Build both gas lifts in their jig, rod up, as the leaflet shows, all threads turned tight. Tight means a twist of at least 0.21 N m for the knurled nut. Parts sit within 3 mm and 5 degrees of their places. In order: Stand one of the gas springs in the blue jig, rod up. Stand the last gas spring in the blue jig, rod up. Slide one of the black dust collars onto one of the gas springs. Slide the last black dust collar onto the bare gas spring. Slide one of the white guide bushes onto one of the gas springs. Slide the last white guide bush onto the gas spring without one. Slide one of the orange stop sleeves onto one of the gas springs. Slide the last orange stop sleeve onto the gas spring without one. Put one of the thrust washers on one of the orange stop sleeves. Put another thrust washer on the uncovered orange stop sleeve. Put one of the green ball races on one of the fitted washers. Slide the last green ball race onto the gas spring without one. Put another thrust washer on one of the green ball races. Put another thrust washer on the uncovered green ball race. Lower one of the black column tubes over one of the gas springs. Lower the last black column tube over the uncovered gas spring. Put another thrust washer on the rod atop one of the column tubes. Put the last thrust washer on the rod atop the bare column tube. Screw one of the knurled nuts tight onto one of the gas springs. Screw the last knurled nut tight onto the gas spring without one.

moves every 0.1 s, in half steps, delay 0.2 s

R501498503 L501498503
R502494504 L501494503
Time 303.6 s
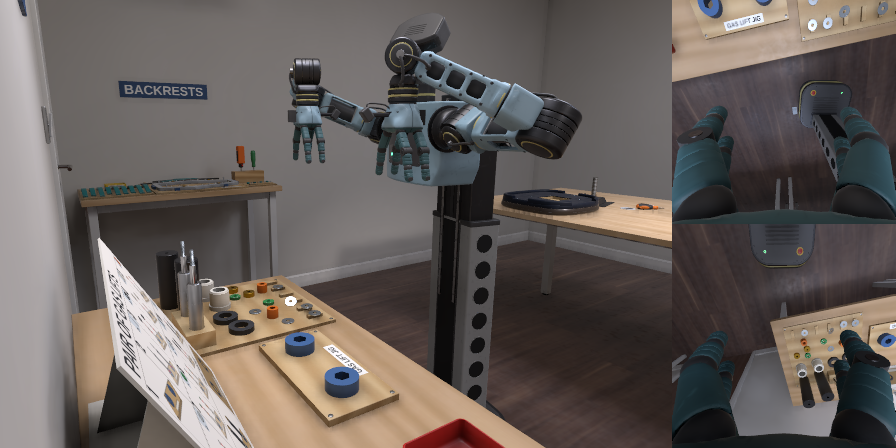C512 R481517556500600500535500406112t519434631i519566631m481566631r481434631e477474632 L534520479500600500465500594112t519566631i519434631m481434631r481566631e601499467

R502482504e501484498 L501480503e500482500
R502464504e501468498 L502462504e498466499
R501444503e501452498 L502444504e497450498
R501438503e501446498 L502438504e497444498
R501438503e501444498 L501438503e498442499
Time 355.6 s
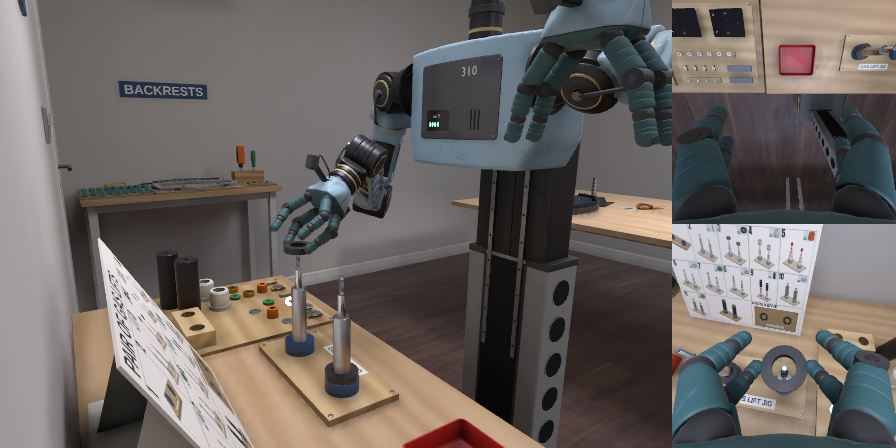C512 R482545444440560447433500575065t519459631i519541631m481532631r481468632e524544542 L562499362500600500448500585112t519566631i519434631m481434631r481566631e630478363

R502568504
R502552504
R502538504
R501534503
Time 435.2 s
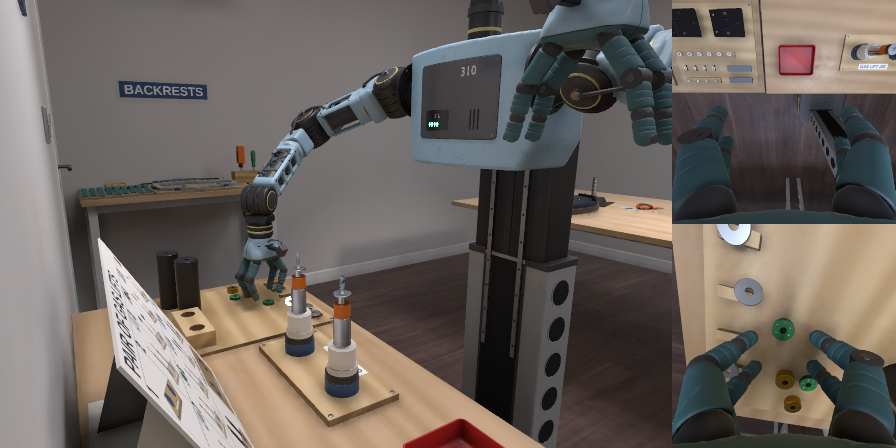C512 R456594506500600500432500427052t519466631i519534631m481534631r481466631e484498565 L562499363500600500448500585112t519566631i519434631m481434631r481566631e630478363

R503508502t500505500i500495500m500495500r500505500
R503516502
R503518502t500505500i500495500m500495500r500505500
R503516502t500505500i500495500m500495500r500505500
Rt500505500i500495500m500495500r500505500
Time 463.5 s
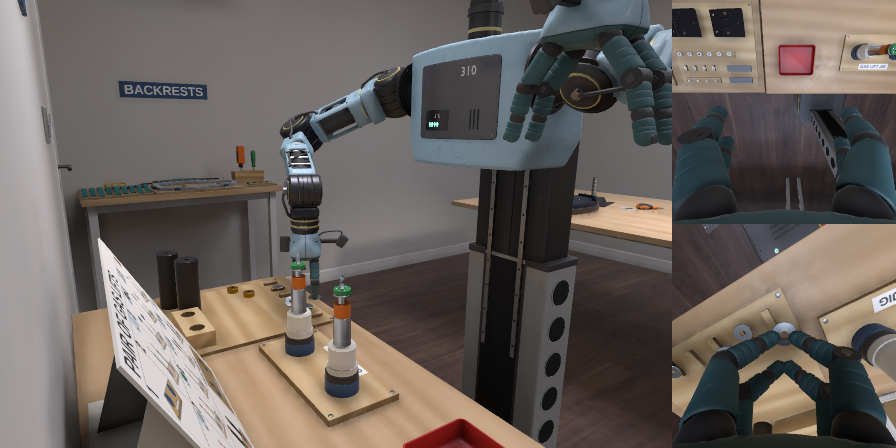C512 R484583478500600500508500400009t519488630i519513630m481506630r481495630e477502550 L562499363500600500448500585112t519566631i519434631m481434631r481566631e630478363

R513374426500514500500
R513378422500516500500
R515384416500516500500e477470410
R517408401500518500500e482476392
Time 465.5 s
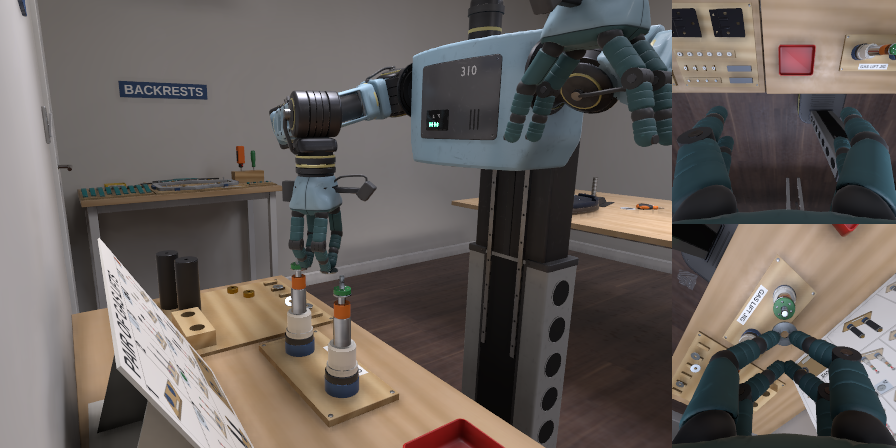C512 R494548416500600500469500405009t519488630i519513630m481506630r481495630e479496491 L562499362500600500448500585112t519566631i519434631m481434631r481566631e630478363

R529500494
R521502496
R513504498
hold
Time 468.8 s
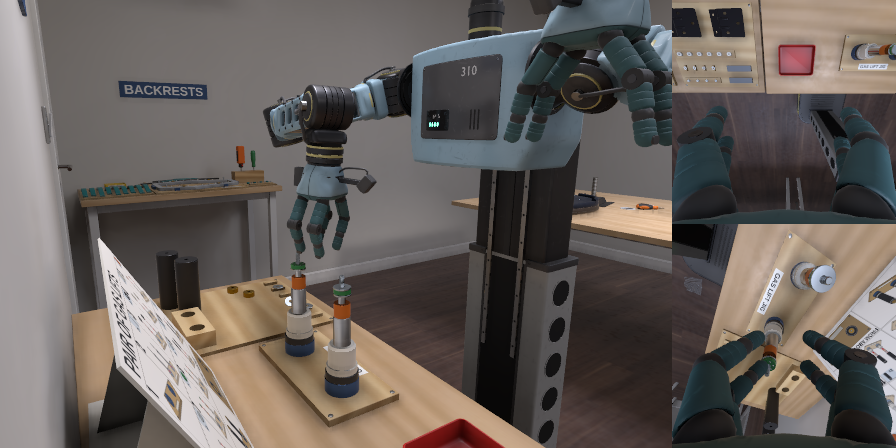C512 R493545434491600504448499414038t519473631i519527631m481526631r481474631e474496504 L562499363500600500448500585112t519566631i519434631m481434631r481566631e630478363

R464542632517546515500
R466564624516542512500
R468582618516540509500
R471592613516538509500
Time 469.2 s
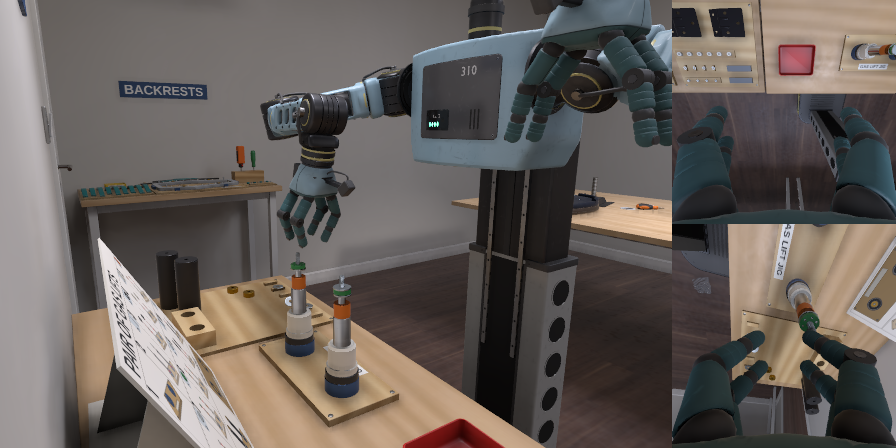C512 R487547453485598513431499428038t519473631i519527631m481526631r481474631e470493520 L562499362500600500448500585112t519566631i519434631m481434631r481566631e630478363

R471598608516536509500
R471600604516536509500
R472600602514536508500
R472600602514536508500
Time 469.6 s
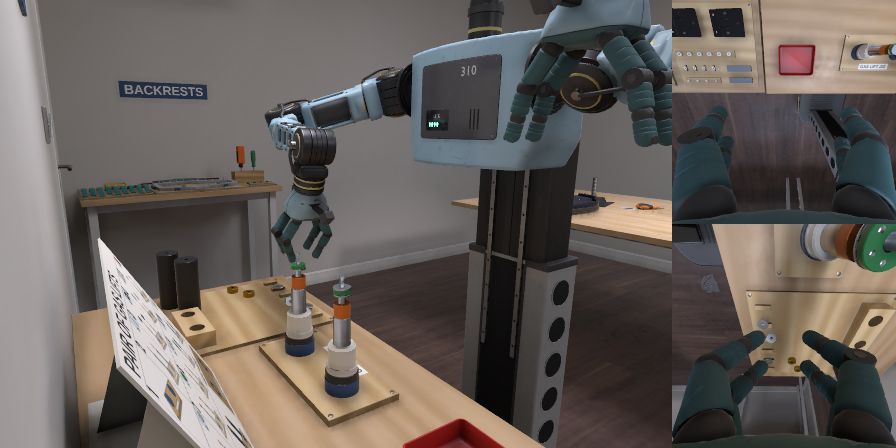C512 R481561473484595526415500447038t519473631i519527631m481526631r481474631e471497532 L562499363500600500448500585112t519566631i519434631m481434631r481566631e630478363

R471598601515534506500e517518542
R471598601515534506500e518522536
R474592591513530505500e518524532
R479580576510522503500
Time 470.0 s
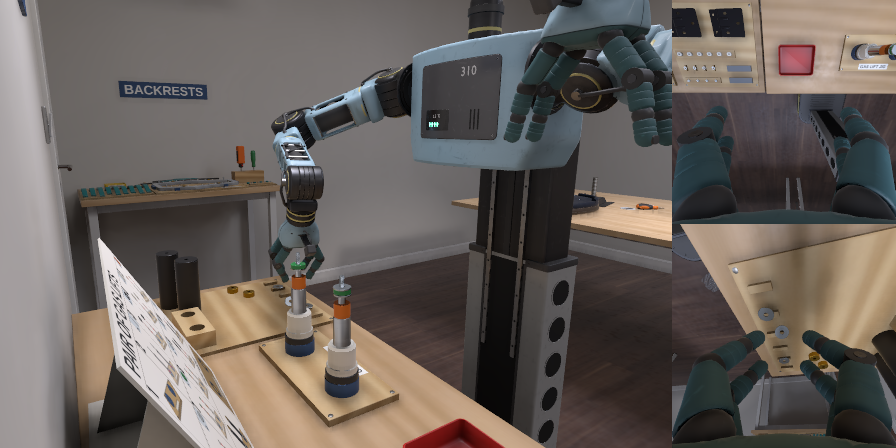C512 R477577489487592537406500465038t519473631i519527631m481526631r481474631e474501541 L562499363500600500448500585112t519566631i519434631m481434631r481566631e630478363

R486558552506514501500
R493534531
hold
hold
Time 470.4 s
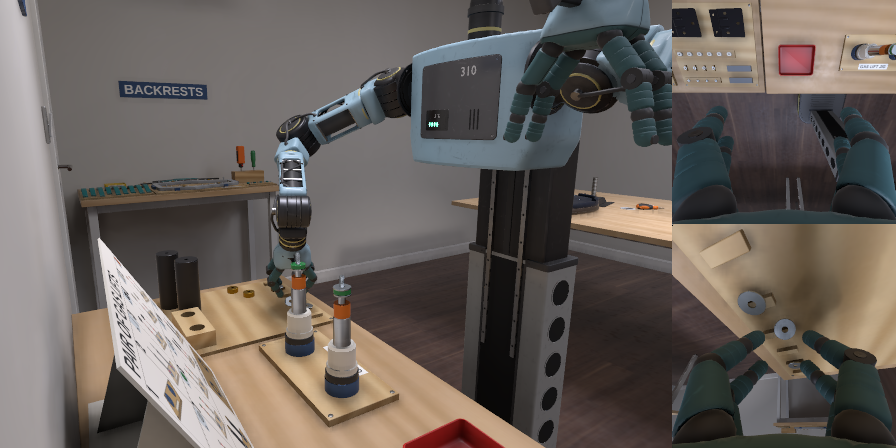C512 R473591502491589544402501479038t519473631i519527631m481526631r481474631e477505545 L562499363500600500448500585112t519566631i519434631m481434631r481566631e630478363

hold
hold
R498506503t500502500i500497500m500497500r500503500
R497512505t500505499i500491498m500492498r500509498
R498516508t500502500i500497500m500497500r500503500
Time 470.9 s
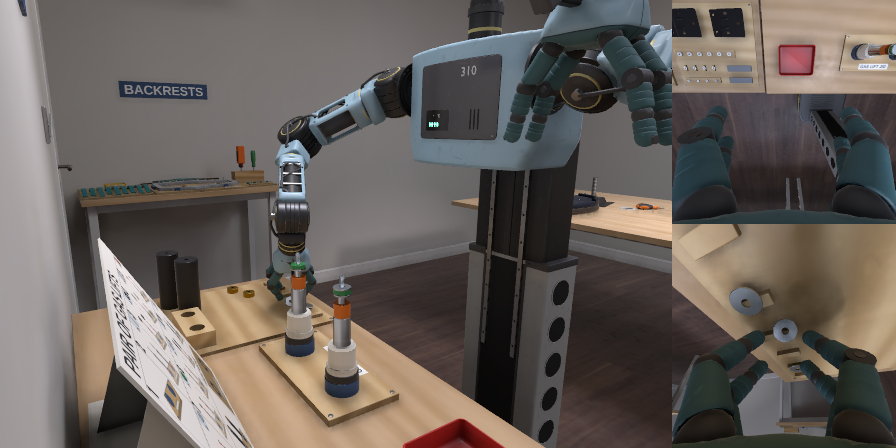C512 R473593504491589545402501480038t519473631i519527631m481526631r481474631e477505546 L562499363500600500448500585112t519566631i519434631m481434631r481566631e630478363

R499512506t500506499i500491498m500492498r500509498
R500508504t500499501i500503501m500503501r500497501
Rr500496501
hold
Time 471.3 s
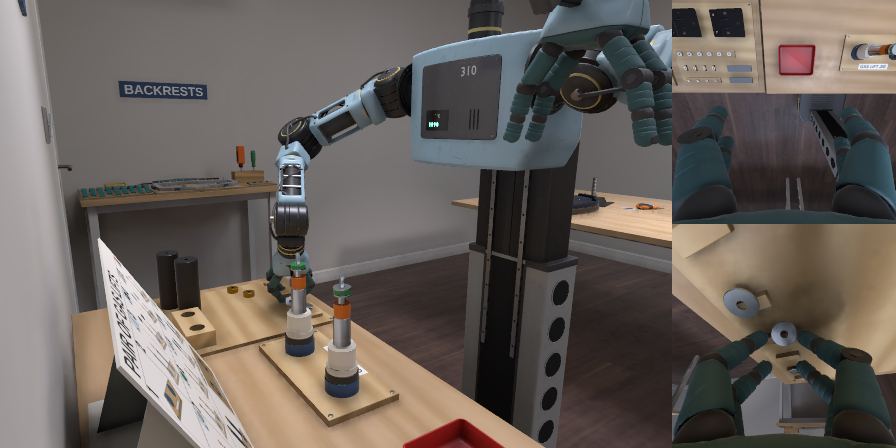C512 R472595505491589545402501480028t519477630i519521630m481521630r481479630e477506546 L562499363500600500448500585112t519566631i519434631m481434631r481566631e630478363

hold
hold
Rt500506500i500495500m500496500r500505500
hold
Rt500506500i500495500m500495500r500505500
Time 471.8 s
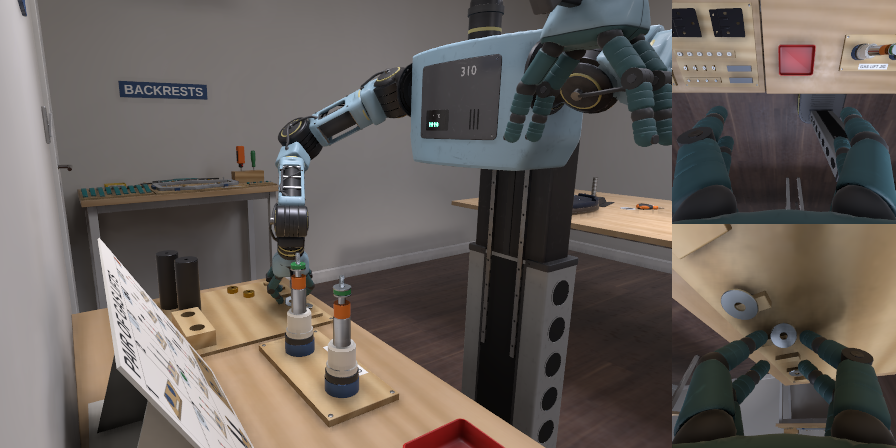C512 R472595505491589545402501480032t519476631i519524631m481524631r481476631e477506546 L562499363500600500448500585112t519566631i519434631m481434631r481566631e630478363

Rt500506500i500495500m500496500r500505500
Rt500506500i500495500m500496500r500505500
Rt500501500i500499500m500496500r500505500
R501500503m500496500r500505500
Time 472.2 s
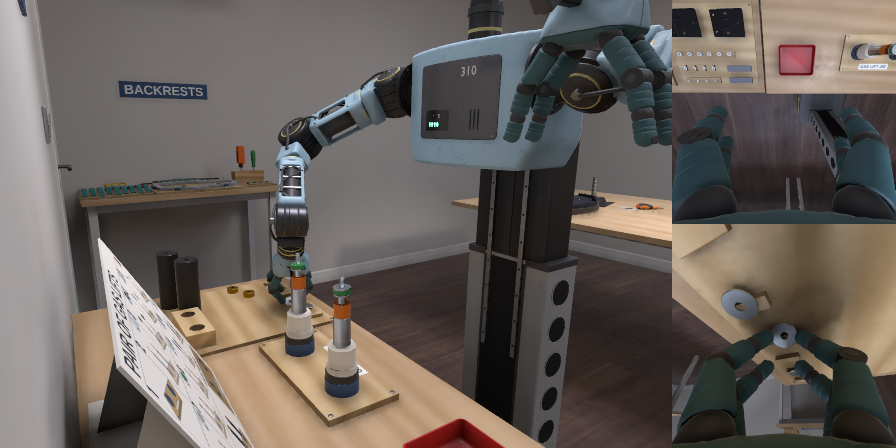C512 R472595505491589545402501480020t519482632i519519631m481519631r481481631e477506546 L562499363500600500448500585112t519566631i519434631m481434631r481566631e630478363

Rm500496500r500505500
Rm500496500r500505500
Rm500496500r500505500
Rm500496500r500505500
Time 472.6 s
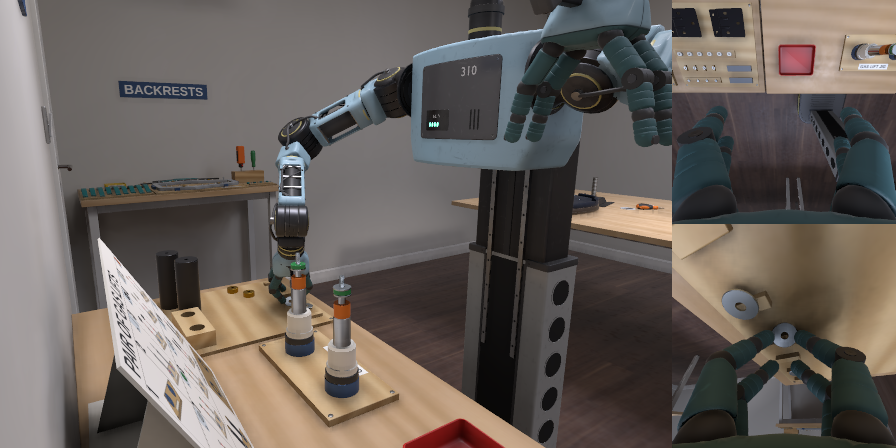C512 R472595505491589545402501480020t519483632i519518632m481515631r481487631e477506546 L562499363500600500448500585112t519566631i519434631m481434631r481566631e630478363

Rm500501500r500505500
Rt500504499i500496499m500498500r500503499
Rt500507497i500490496m500493497r500507496
Ri500490497
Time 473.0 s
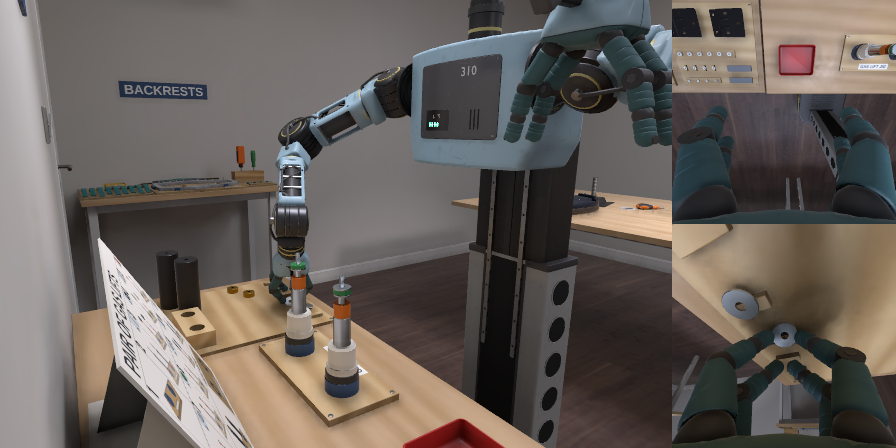C512 R472595505491589545402501480020t519483632i519518632m481511631r481492631e477506546 L562499363500600500448500585112t519566631i519434631m481434631r481566631e630478363

Rt500506498m500493497
Ri500493498
Rm500495498
R501496503
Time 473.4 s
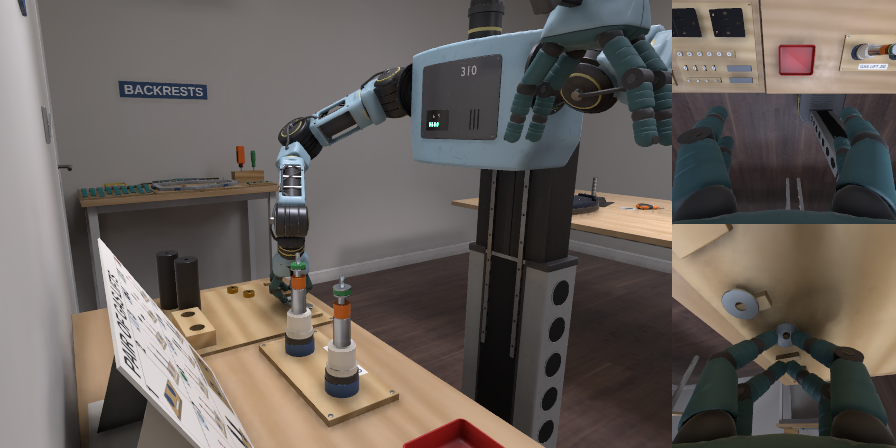C512 R472595505491589545402501480012t519487630i519515630m481508630r481496629e477506546 L562499363500600500448500585112t519566631i519434631m481434631r481566631e630478363

R501492503t500504499i500492497m500494498r500505498
R501484503t500504499i500492497m500493497r500507497
R501478503i500491496m500492496r500508496
R502478501t500506498i500490496m500491496r500509496
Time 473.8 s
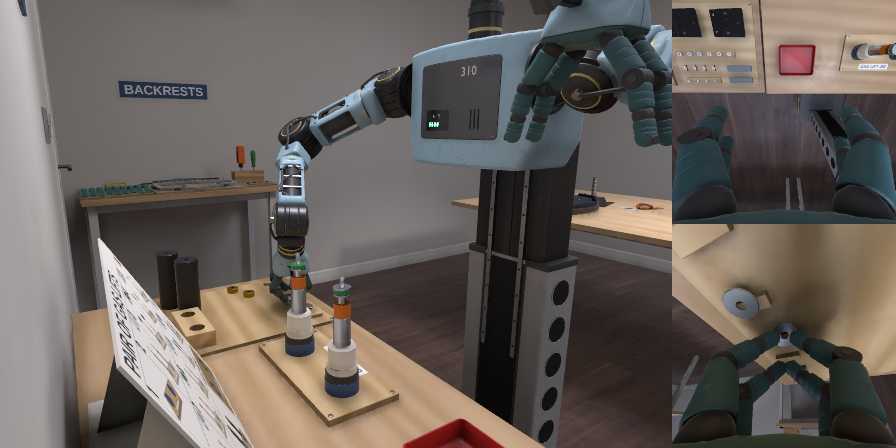C512 R472595505491589545402501480009t519488630i519513630m481508630r481496629e477506546 L562499362500600500448500585112t519566631i519434631m481434631r481566631e630478363

Rt500507497i500489495m500489495r500510495
Rt500508497i500488495m500488495r500511495
Ri500487494m500488494r500512494
hold
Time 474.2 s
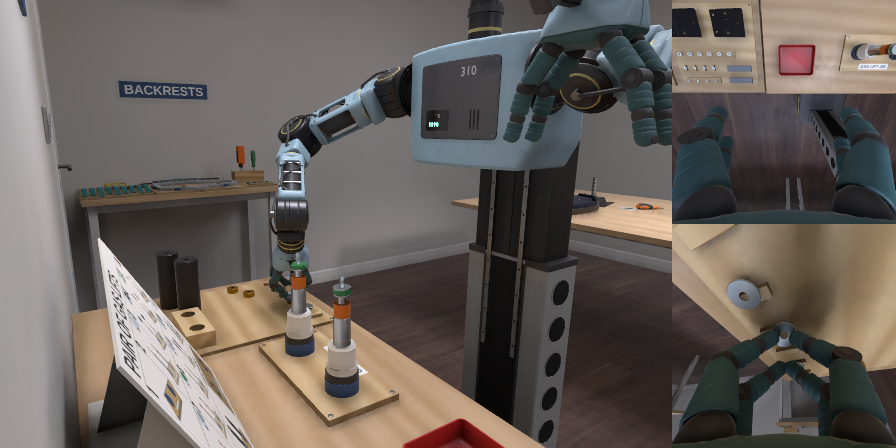C512 R472592505491589544402501480009t519488630i519513630m481508630r481496629e477505547 L562499363500600500448500585112t519566631i519434631m481434631r481566631e630478363

hold
R503482483494500499500
R508464463488500497500
R512442437480500498500
R517426420475500495500
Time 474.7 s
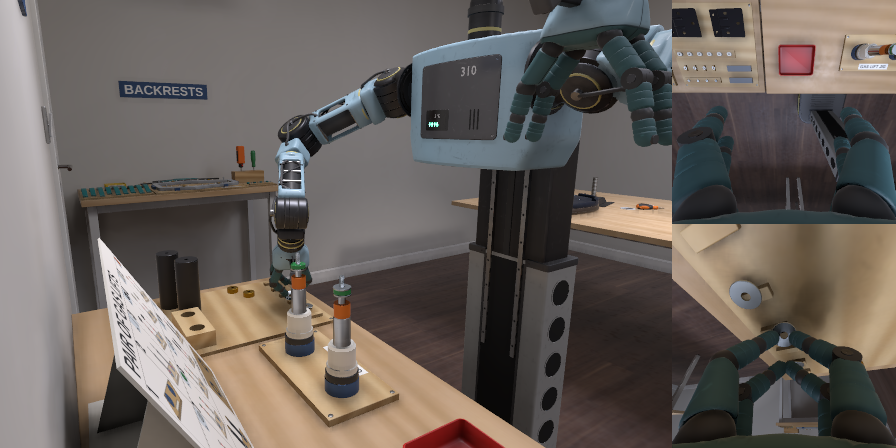C512 R472590504492590543402501480009t519488630i519513630m481507629r481496629e477504547 L562499363500600500448500585112t519566631i519434631m481434631r481566631e630478363

R517416408473500495500
R519412405471500494500
R518412402471500494500e485480475
R520412403469500493500e483476469
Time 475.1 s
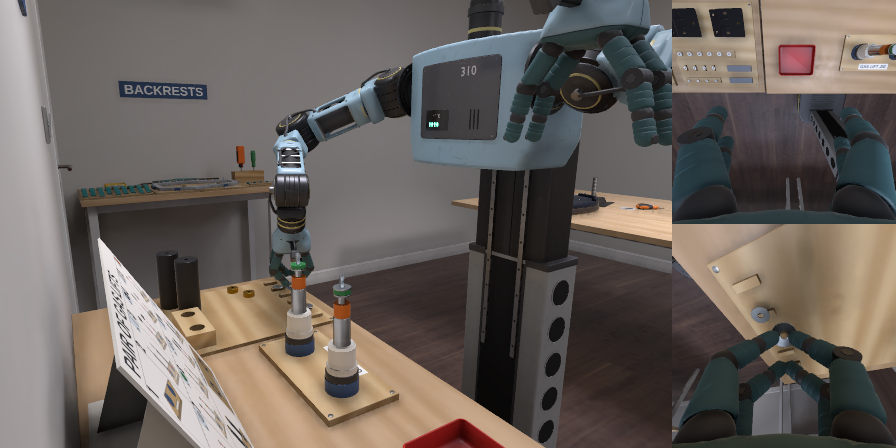C512 R475579491494595531402500480009t519488630i519513630m481507629r481496629e476502546 L562499363500600500448500585112t519566631i519434631m481434631r481566631e630478363

R518412402470500492500
R520412403470500492500
R518412402469500493500
R519414405471500494500
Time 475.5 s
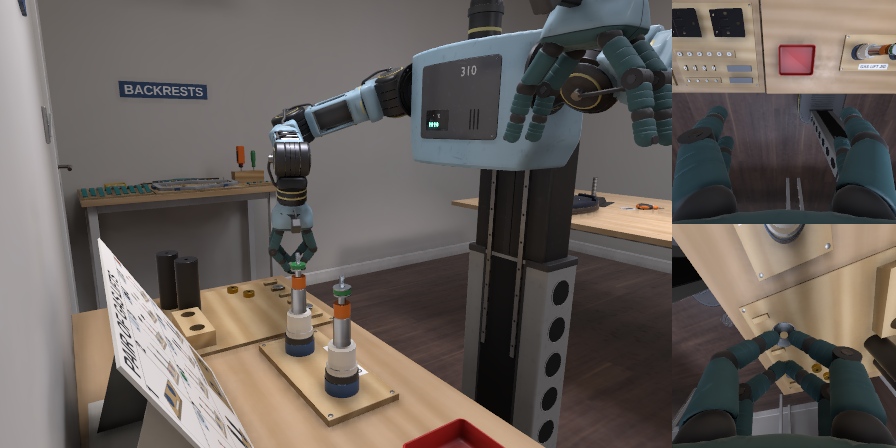C512 R478565474497599515402500480009t519488630i519513630m481507629r481496629e473499542 L562499363500600500448500585112t519566631i519434631m481434631r481566631e630478363

R518426415474500494500
R515440432478500494500
R509462457
hold
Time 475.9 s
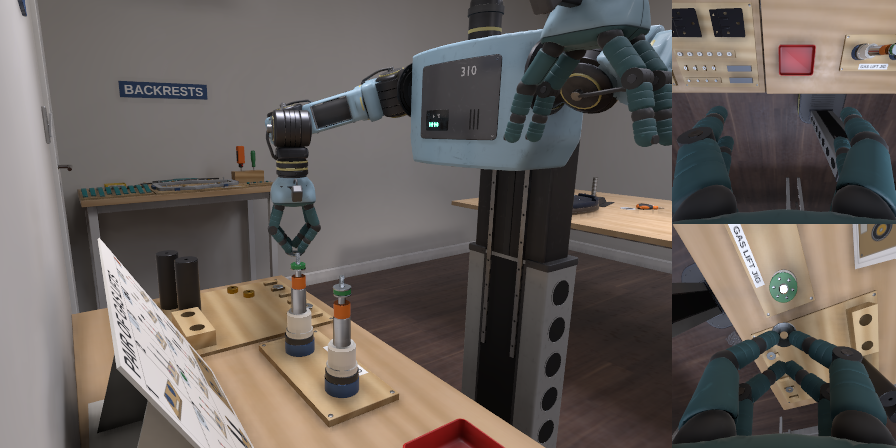C512 R480552459500600500402500480009t519488630i519513630m481507629r481496629e471496536 L562499362500600500448500585112t519566631i519434631m481434631r481566631e630478363

hold
hold
hold
R504498493
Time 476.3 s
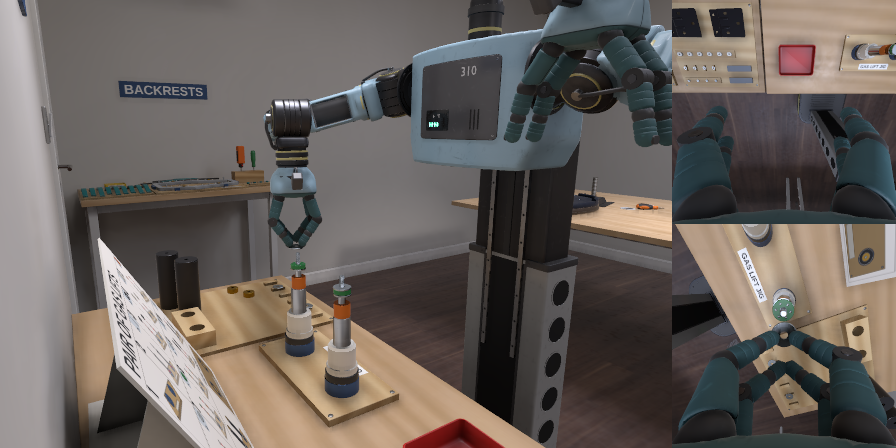C512 R481549454501600496402501480009t519488630i519513630m481507629r481496629e471496533 L562499362500600500448500585112t519566631i519434631m481434631r481566631e630478363

R507498481
R509498473
R509500473
R507502481497500501500
R505504491
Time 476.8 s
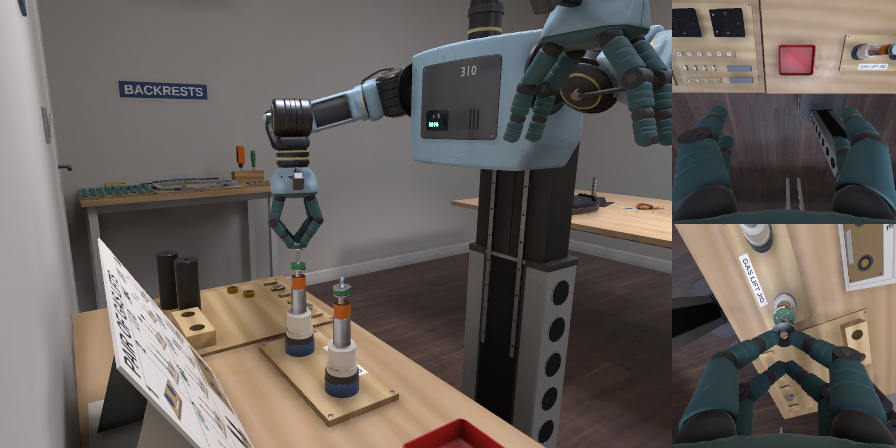C512 R482549452502600496402501480009t519488630i519513630m481507629r481496629e471496530 L562499363500600500448500585112t519566631i519434631m481434631r481566631e630478363

R501506498
R501506503
R501506503
R501508503
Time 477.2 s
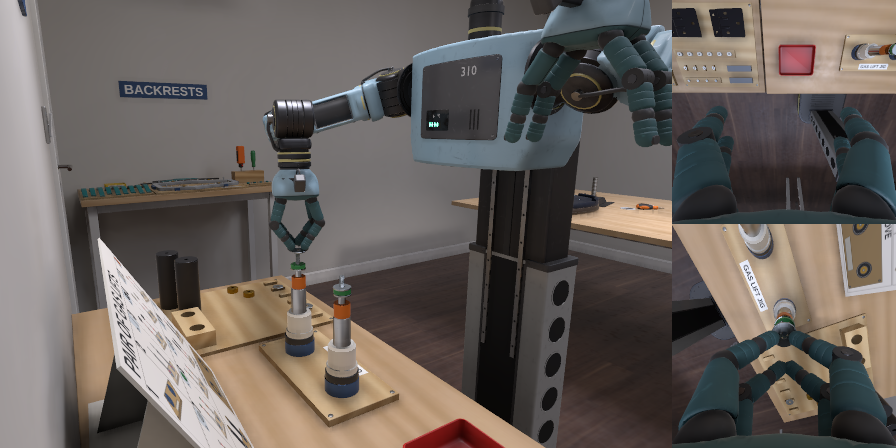C512 R483549449501600495402500480009t519488630i519513630m481507629r481496629e471497528 L562499362500600500448500585112t519566631i519434631m481434631r481566631e630478363

R501514503
R501520503
R501524503
R501524503
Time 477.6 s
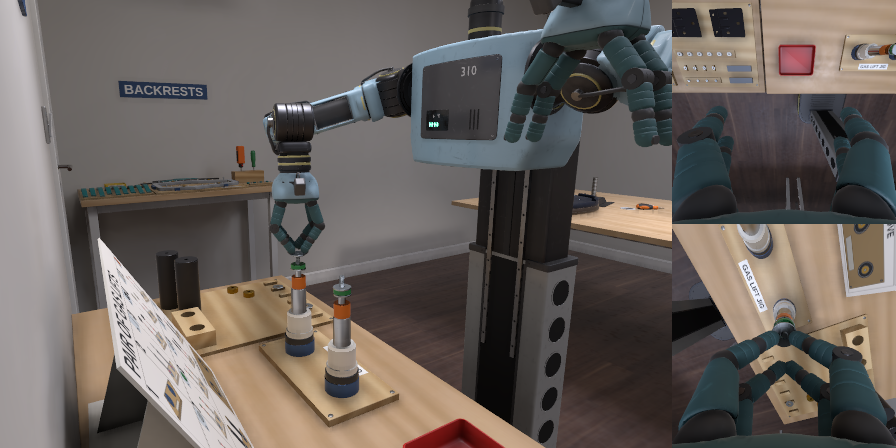C512 R483551449501600495402500480009t519488630i519513630m481507629r481496629e471497528 L562499362500600500448500585112t519566631i519434631m481434631r481566631e630478363

R501518503
hold
hold
hold
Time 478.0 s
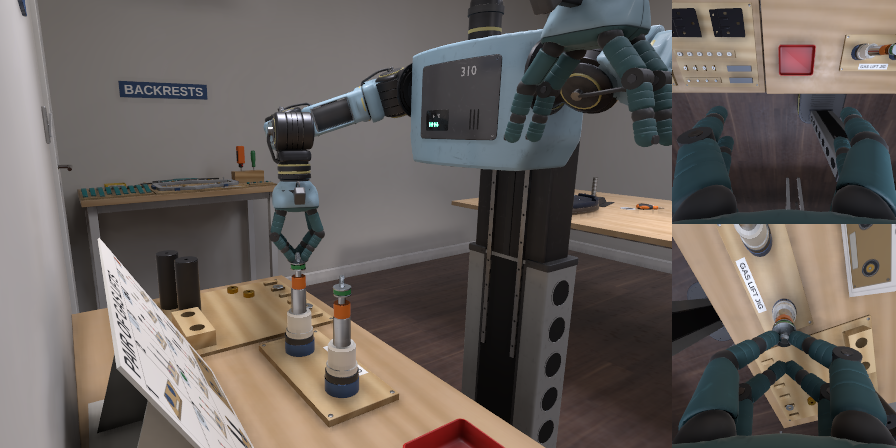C512 R482555449501600495402500480009t519488630i519513630m481507629r481496629e471499528 L562499362500600500448500585112t519566631i519434631m481434631r481566631e630478363

hold
Rt500505498i500491496m500492496r500507496
Rt500489501i500508501m500511502r500488502
Rt500472502i500527502m500532503r500465503
Rt500467501i500534502m500538502r500459502
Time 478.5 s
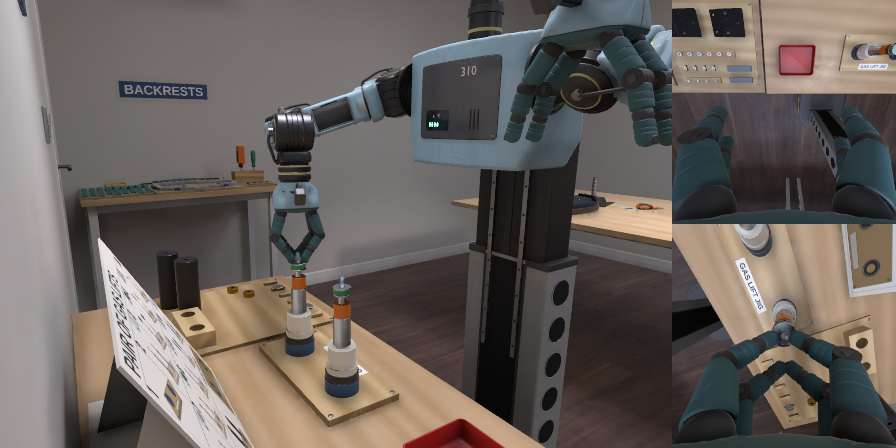C512 R482555449501600495402500480009t519488630i519513630m481508630r481496629e471499528 L562499362500600500448500585112t519566631i519434631m481434631r481566631e630478363

Rm500530500
hold
hold
hold
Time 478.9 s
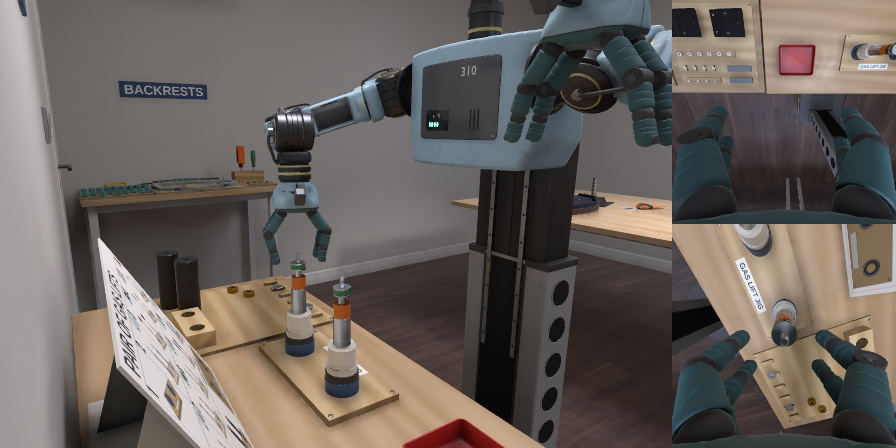C512 R482555449501600495402500480071t519456632i519543632m481542632r481458632e471499528 L562499362500600500448500585112t519566631i519434631m481434631r481566631e630478363

R494492506
R483476513
R458472528
R426480547502500501500e497474545
R399496561e501476554
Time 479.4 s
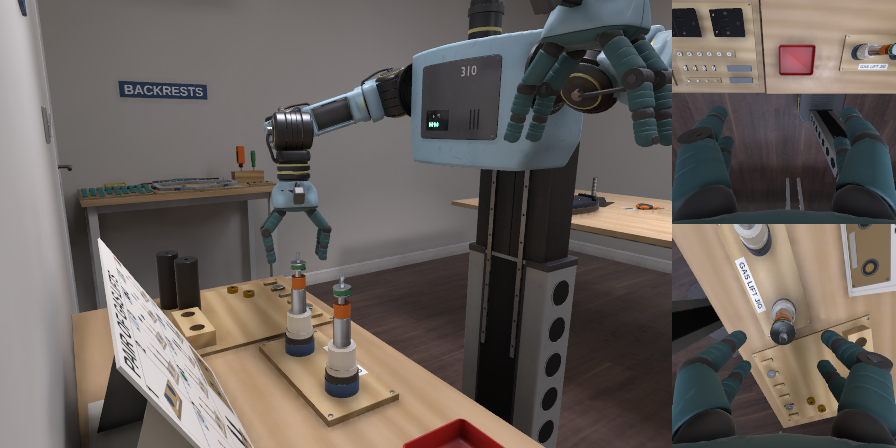C512 R482555449501600495402500479076t519454631i519546631m481546631r481454631e471499529 L562499362500600500448500585112t519566631i519434631m481434631r481566631e630478363

R385508569504500500500e503482553
R378514572e506484550
R377516574
R377516574503500502500
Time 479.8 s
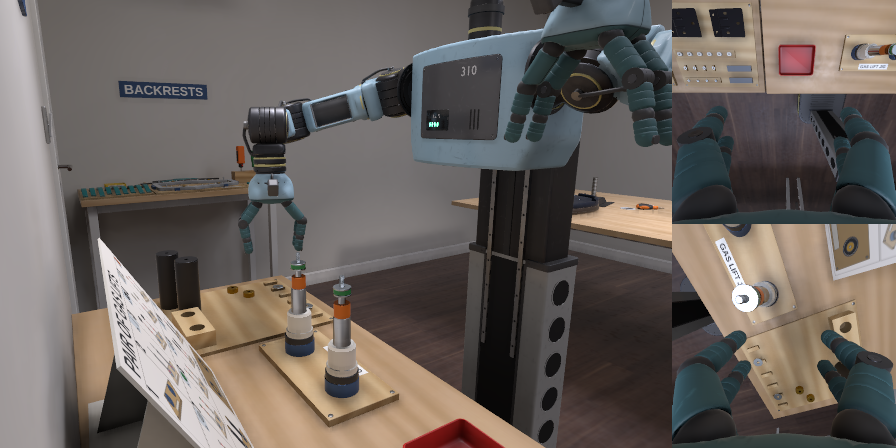C512 R468552458501600496402500479076t519454631i519546631m481546631r481454631e471495537 L562499362500600500448500585112t519566631i519434631m481434631r481566631e630478363

R377516574
R377516574
R377516574503500502500
R377516574
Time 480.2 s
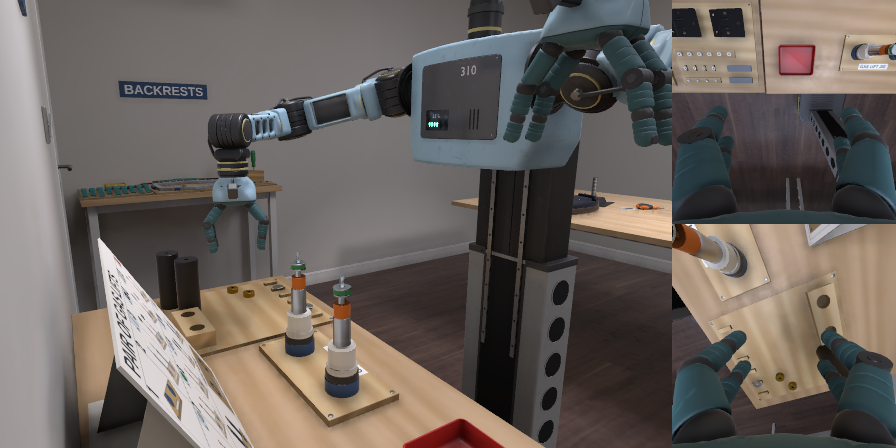C512 R448555469502600497402501479076t519454631i519546631m481546631r481454631e472493543 L562499363500600500448500585112t519566631i519434631m481434631r481566631e630478363

R378516572502500504500
R392520564502500504500
R417528551
R447528534
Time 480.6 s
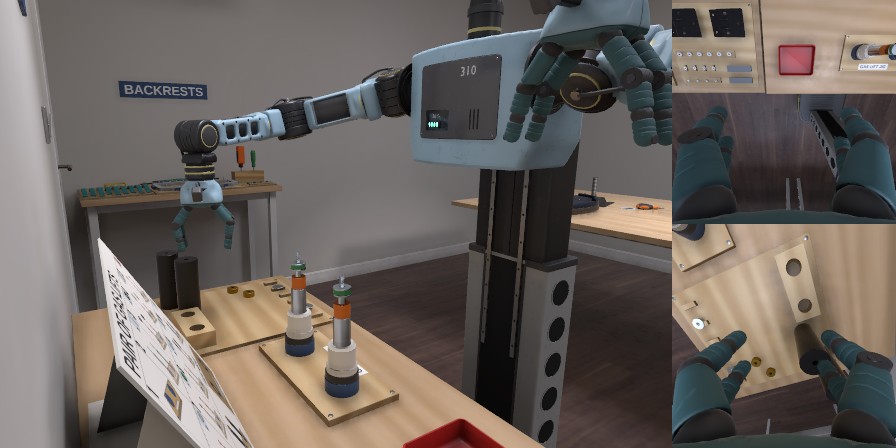C512 R431557479502600498402501479076t519454631i519546631m481546631r481454631e472493543 L562499363500600500448500585112t519566631i519434631m481434631r481566631e630478363

R473520519
hold
hold
R502498501502500501500
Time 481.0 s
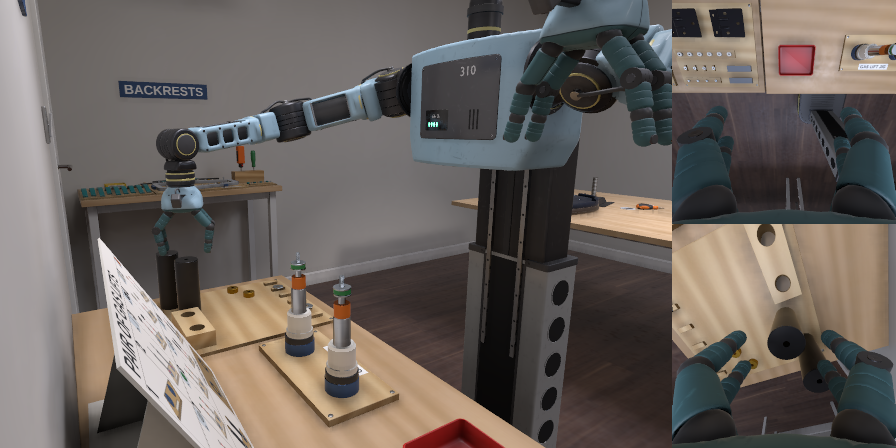C512 R417562487501600499402501479076t519454631i519546631m481546631r481454631e472495540 L562499363500600500448500585112t519566631i519434631m481434631r481566631e630478363

hold
hold
R501520498t500505500i500496500m500496500r500504500
R501540498
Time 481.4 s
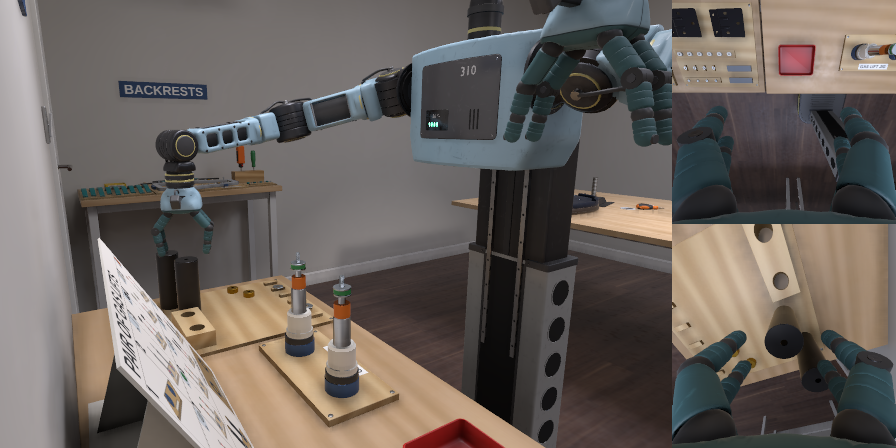C512 R417562488500600500402500479076t519454631i519546631m481546631r481454631e472495540 L562499363500600500448500585112t519566631i519434631m481434631r481566631e630478363

R503556499i500496500m500496500e501516482
R502558501t500505500i500496500m500496500r500504500
R502546501t500505500i500496500m500496500r500504500
R502534501t500505500i500496500m500496500r500504500
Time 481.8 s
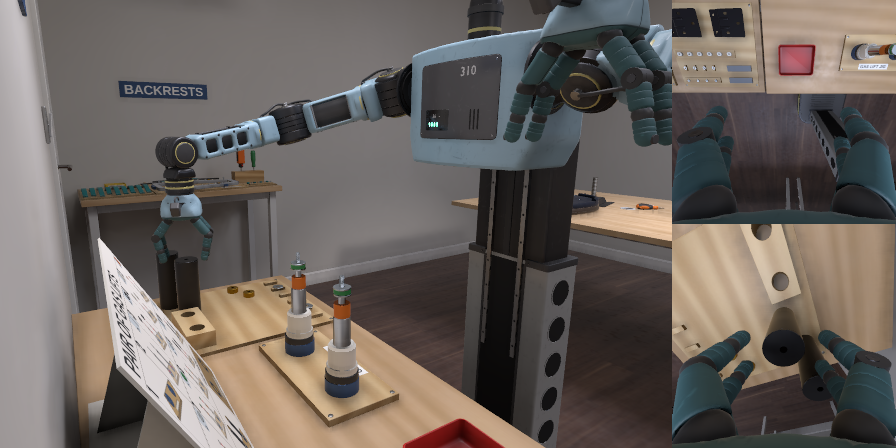C512 R417567487500600500402501479069t519458631i519543631m481543631r481457631e472496538 L562499363500600500448500585112t519566631i519434631m481434631r481566631e630478363

Rt500505500i500496500m500496500r500504500
Rt500505500i500496500m500496500r500504500
R502502501t500505500i500495500m500495500r500505500
Rt500505500i500495500m500495500r500505500
